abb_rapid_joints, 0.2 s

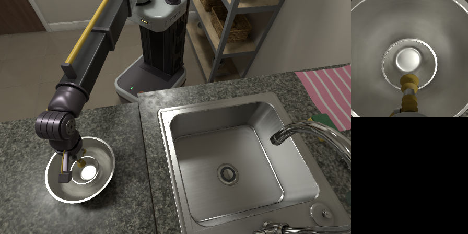R joints -27 93 221 215 0 -82 148, 893 439 75, 16 9 -98, 85 -52 9, 40. Torso joints 557. Camera 897 759 678, -45 -24 -86, -54 84 5
MoveAbsJ [-27.5,93.0,220.9,214.8,0.3,-82.3,148.3], vmax, fine, tool0;
g_MoveTo 40.0;
Set_torso [557.5];

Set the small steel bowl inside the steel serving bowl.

MoveAbsJ [-27.5,94.3,201.1,195.1,0.2,-74.2,148.2], vmax, fine, tool0;
